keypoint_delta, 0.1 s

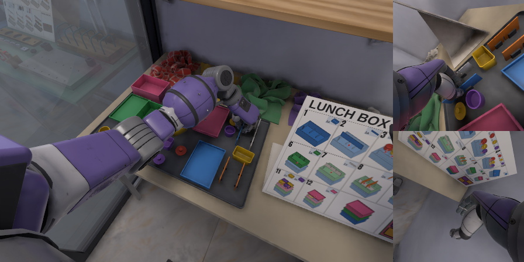R 327 285 -8, -9 55 -83, 68 64 36, 46, tips 15 16 124, 21 78 125, 4 78 125, -12 79 122. L 163 531 400, 8 98 17, -90 0 44, 0, tips 15 -40 124, 24 -53 125, 7 -52 125, -10 -40 60. Base. Head 24 54. Camera 566, 0 81 59, 100 0 0

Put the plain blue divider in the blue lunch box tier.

R500500500503503501497497498t500500501i500500500m500500500r500500500 L499494500t502485494i498506497m499509496r500499498 B500500500 E500500
